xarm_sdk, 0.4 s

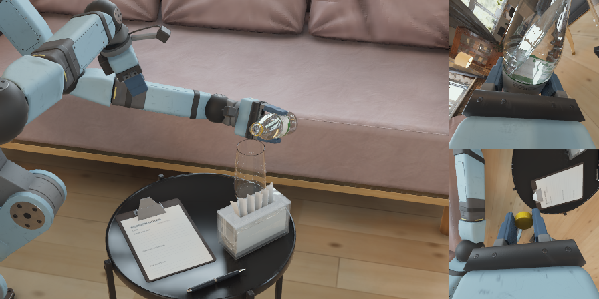R 525 139 853, 26 22 -94, 49 -87 -7, 30. L 810 342 653, 96 -29 0, -12 -40 -91, 61. Camera 986 -1052 1563, -18 80 -57, 98 22 0
right.set_servo_cartesian([524.7, 139.5, 853.1, -175.5, -19.5, 28.0])
right.set_gripper_position(273)
left.set_servo_cartesian([810.1, 341.8, 652.6, -90.1, -24.8, -107.1])
left.set_gripper_position(555)

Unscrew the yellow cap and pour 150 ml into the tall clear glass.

right.set_servo_cartesian([524.3, 139.4, 853.5, -175.5, -19.5, 28.0])
right.set_gripper_position(0)
left.set_servo_cartesian([810.9, 345.9, 667.8, -89.9, -15.1, -107.1])
left.set_gripper_position(463)
